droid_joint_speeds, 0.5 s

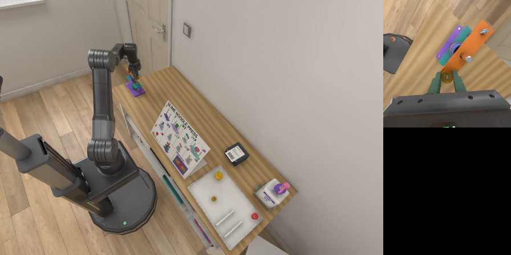R joints -54 55 52 0 73 103, 499 495 948, 0 0 -100, 75 66 0, 27. Torso joints 462. Base. Camera 73 -548 1928, 42 38 -83, 78 -61 11

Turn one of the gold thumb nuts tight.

[0.00, 0.00, -0.01, -0.01, 0.01, 2.04, 0.66, 0.000, 0.000, 0.000, 0.000]
